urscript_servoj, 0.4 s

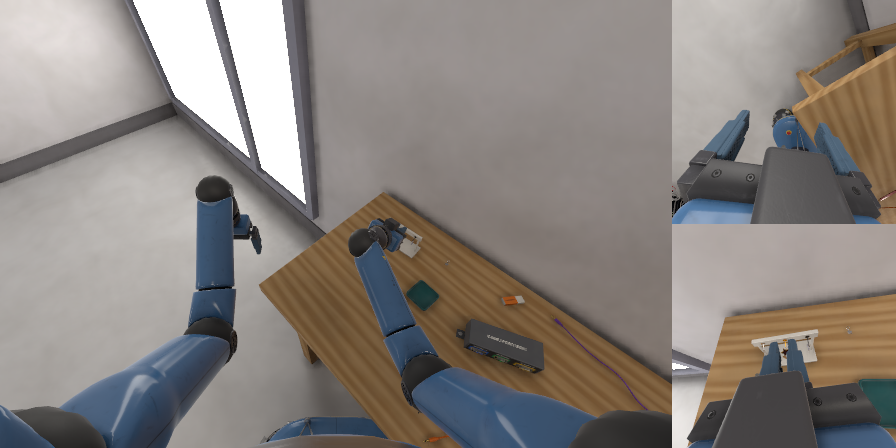R joints -19 17 81 -51 -71 66, 657 -191 124, 62 -56 -54, -67 -74 0, 13. L joints 7 27 88 0 -115 -7, 576 274 140, 0 0 -100, 0 -100 0, 94. Torso joints 705. Base. Camera 107 0 826, 63 0 -77, 0 -100 0
servoj([-0.3309, 0.3042, 1.4194, -0.8890, -1.2472, 1.1513]) # right
rq_move(220) # right
servoj([0.1178, 0.4669, 1.5440, -0.0001, -2.0103, -0.1178]) # left
rq_move(0) # left
set_torso([0.705])
set_base([0.000, 0.000, 0.0000])

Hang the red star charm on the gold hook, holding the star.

servoj([-0.3250, 0.3056, 1.3952, -0.8927, -1.2288, 1.1666]) # right
rq_move(223) # right
set_base([0.000, 0.000, 0.0002])
